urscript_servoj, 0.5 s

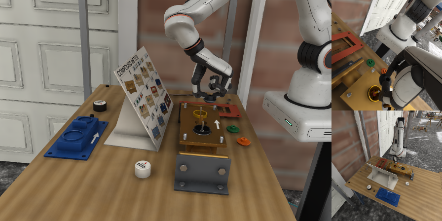R joints -8 24 102 -34 111 148, 456 40 160, -1 -2 -100, -100 -6 1, 7, tips 24 46 155, 26 85 156, 9 64 90, -15 61 80, -31 59 73. Torso joints 575. Base. Camera 742 941 516, -13 -91 -40, -99 12 6
servoj([-0.1371, 0.4232, 1.7848, -0.5969, 1.9378, 2.5841])
rq_move(242)
set_thumb([0.024, 0.046, 0.155])
set_index([0.026, 0.085, 0.156])
set_middle([0.009, 0.064, 0.090])
set_ring([-0.015, 0.061, 0.080])
set_little([-0.031, 0.059, 0.073])
set_torso([0.575])
set_base([0.000, 0.000, 0.0000])

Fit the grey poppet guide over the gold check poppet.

servoj([-0.2349, 0.5490, 1.6159, -0.5688, 1.9788, 2.6179])
rq_move(255)
set_thumb([0.025, 0.050, 0.153])
set_index([0.026, 0.081, 0.154])
set_ring([-0.015, 0.061, 0.079])
